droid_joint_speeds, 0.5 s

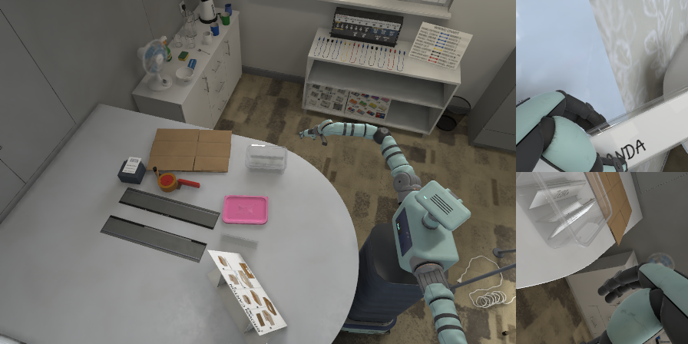R joints 34 89 -33 77 84 -63 22, 477 -646 1200, -5 -37 -93, 99 -13 0, 64, tips 13 1 105, 18 77 106, 4 77 106. L joints -31 103 67 58 126 -105 59, 320 678 1469, 28 -30 -91, -69 -72 2, 30, tips 13 -18 104, 18 -58 105, 3 -61 105. Torso joints 438. Base. Camera 655 698 2758, 5 -57 -82, -100 -7 -2

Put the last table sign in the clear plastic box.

[-0.01, -0.01, 0.00, -0.04, 0.02, 0.03, -0.05, 0.21, 0.000, 0.000, 0.000, 0.000, 0.000, 0.000, 0.000, 0.000, 0.000, 0.01, -0.01, 0.04, 0.06, -0.01, -0.05, 0.07, 0.82, 0.000, 0.000, 0.000, 0.000, 0.000, 0.000, 0.000, 0.000, 0.000, 0.000, -0.012, -0.032, 0.097]
